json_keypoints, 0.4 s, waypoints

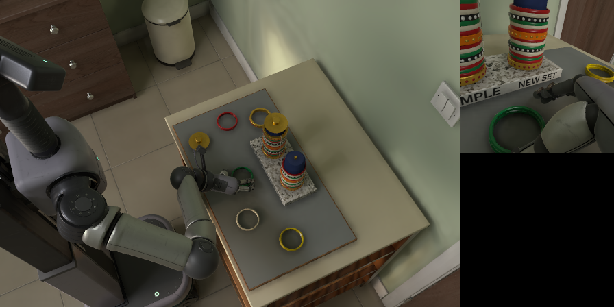R 477 -72 843, 57 35 -74, 59 -81 7, 79, tips 12 -7 104, 20 83 106, 5 86 106, -8 34 55. Base. Camera 272 -633 2117, 15 45 -88, 92 -39 -5
{"arm": {"points": [409.1, -114.6, 932.0, 448.3, -32.2, 839.7, 506.5, -112.2, 846.3], "thumb": [12.0, -7.1, 104.1], "index": [19.5, 82.7, 106.3], "middle": [5.3, 86.5, 105.6], "ring": [-8.2, 34.0, 55.5]}, "base": [0.0, 0.0, 0.000]}

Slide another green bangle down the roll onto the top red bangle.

{"arm": {"points": [420.2, -108.0, 917.8, 459.5, -25.8, 825.3, 517.6, -105.7, 832.0], "thumb": [12.1, -7.4, 104.1], "index": [19.8, 86.2, 104.9], "middle": [5.2, 86.7, 105.6], "ring": [-8.2, 34.0, 55.6]}, "base": [0.0, -0.1, 0.000]}
